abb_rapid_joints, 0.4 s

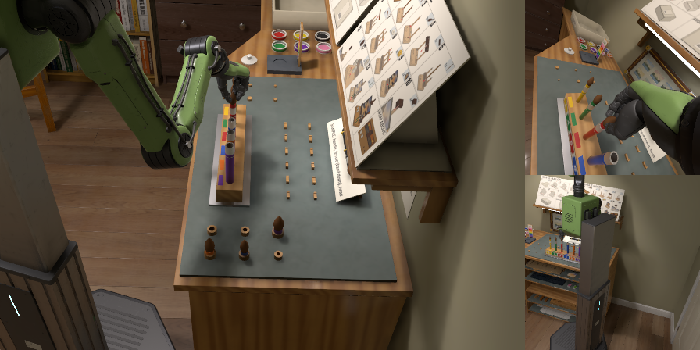R joints 1 21 110 -78 34, 478 -312 1031, 0 -3 -100, 88 -47 2, 10, tips 16 36 123, 24 61 125, 6 60 126, -10 43 56. Torso joints 931. Base. Camera -717 -719 1972, 69 18 -70, 29 -96 4
MoveAbsJ [0.5,21.4,109.9,-78.3,33.7], vmax, fine, tool0;
g_MoveTo 9.7;
Set_thumb [15.6,35.6,123.5];
Set_index [23.5,60.6,125.0];
Set_middle [6.2,59.9,125.7];
Set_ring [-10.2,43.2,55.5];
Set_torso [931.1];
Set_base [0.0,0.0,0.0];

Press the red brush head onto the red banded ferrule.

MoveAbsJ [0.3,21.3,109.4,-77.4,33.3], vmax, fine, tool0;
g_MoveTo 15.1;
Set_thumb [15.4,32.0,123.9];
Set_index [24.0,63.6,125.3];
Set_middle [6.4,62.9,126.0];
Set_ring [-10.2,43.2,55.4];
Set_base [-0.1,0.0,0.0];
